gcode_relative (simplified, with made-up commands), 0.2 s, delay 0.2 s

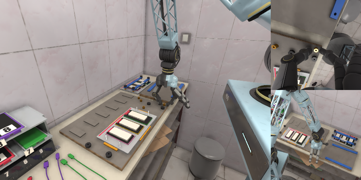R 403 -285 38, 0 1 -100, -100 -8 0, 22, tips 0 -24 175, 30 124 157, 0 22 178, -30 125 157. Camera 309 418 447, 33 -84 -43, -93 -37 1

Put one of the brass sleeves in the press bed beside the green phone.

G91 G1 X-1.0 Y-0.2 Z0.3 A0.0 B0.0 C0.0 S4.4
M100 (thumb) 0.0 4.7 -0.6
M100 (middle) 0.0 -4.1 0.1
